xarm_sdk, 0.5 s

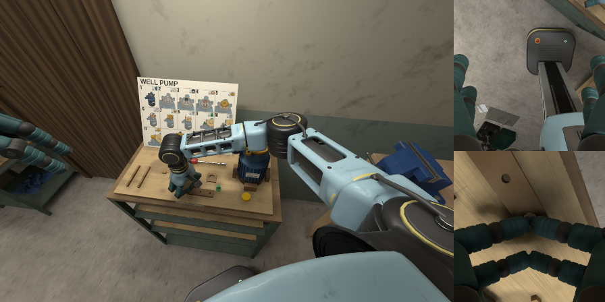R 466 -20 827, -1 -1 -100, -47 88 -1, 0, tips 19 -8 109, 19 9 109, -19 5 107, -19 -6 107. L 362 197 1205, 0 0 -100, 0 -100 0, 112, tips 19 66 131, 19 -66 131, -19 -66 131, -19 66 131. Base. Head -24 49. Camera 125 -31 1391, 60 -27 -75, -41 -91 0
right.set_servo_cartesian([465.6, -20.1, 827.3, -179.7, -0.5, -152.2])
right.set_gripper_position(3)
right.move_thumb(18.6, -7.5, 108.8)
right.move_index(18.6, 9.0, 108.8)
right.move_middle(-18.6, 5.2, 107.5)
right.move_ring(-18.6, -6.5, 107.3)
left.set_servo_cartesian([361.8, 197.1, 1205.2, 179.9, 0.1, 0.1])
left.set_gripper_position(850)
left.move_thumb(18.6, 66.1, 131.0)
left.move_index(18.6, -66.1, 131.0)
left.move_middle(-18.6, -66.1, 131.0)
left.move_ring(-18.6, 66.2, 131.0)
base.move(0.0, 0.0, 0.0)
head.move(-24.1, 48.7)

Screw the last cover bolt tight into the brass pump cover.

right.set_servo_cartesian([457.0, -43.8, 889.8, -179.5, -0.3, -142.7])
right.set_gripper_position(4)
right.move_thumb(18.6, -3.1, 105.5)
right.move_index(18.6, 1.5, 103.4)
right.move_middle(-18.6, 0.2, 103.4)
right.move_ring(-18.6, -1.4, 103.3)
left.set_servo_cartesian([361.9, 197.1, 1205.2, 179.9, 0.1, 0.1])
base.move(0.1, 0.0, 0.0)
